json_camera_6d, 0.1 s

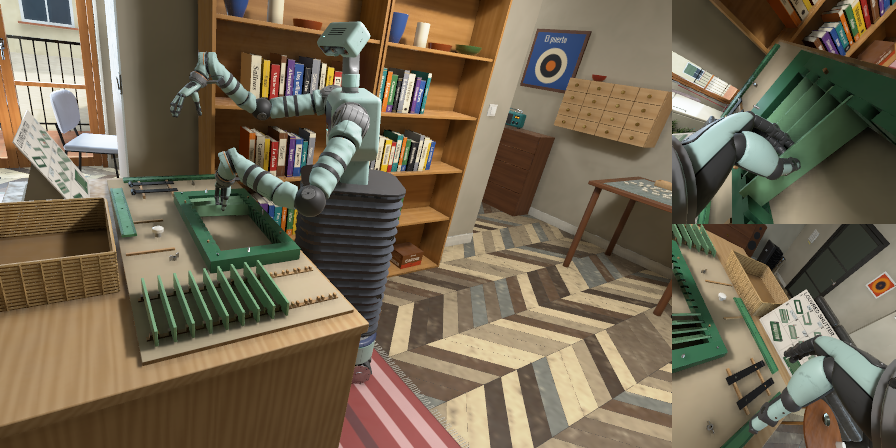R -541 -403 1461, -13 90 41, -61 25 -75, 81, tips 13 -10 103, 18 89 104, 3 90 105. L -391 -61 1372, -14 94 33, 56 34 -75, 11, tips 13 -28 105, 20 -52 106, 5 -50 106. Base. Camera 600, 13 -90 -40
{"right": {"position": [-0.541, -0.403, 1.461], "rotation": [0.783, 0.347, -0.516, -0.607, 0.250, -0.754], "gripper": 0.081, "thumb": [0.013, -0.010, 0.103], "index": [0.018, 0.089, 0.104], "middle": [0.003, 0.090, 0.105]}, "left": {"position": [-0.391, -0.061, 1.372], "rotation": [0.817, -0.080, 0.571, 0.560, 0.343, -0.754], "gripper": 0.011, "thumb": [0.013, -0.028, 0.105], "index": [0.020, -0.052, 0.106], "middle": [0.005, -0.050, 0.106]}, "base": [0.000, 0.000, 0.000]}

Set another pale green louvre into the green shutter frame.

{"right": {"position": [-0.541, -0.403, 1.461], "rotation": [0.783, 0.346, -0.516, -0.607, 0.250, -0.754], "gripper": 0.081, "thumb": [0.013, -0.010, 0.103], "index": [0.018, 0.089, 0.104], "middle": [0.003, 0.090, 0.105]}, "left": {"position": [-0.392, -0.060, 1.373], "rotation": [0.817, -0.081, 0.571, 0.560, 0.343, -0.754], "gripper": 0.015, "thumb": [0.013, -0.026, 0.105], "index": [0.020, -0.053, 0.106], "middle": [0.005, -0.054, 0.106]}, "base": [0.000, 0.000, 0.000]}
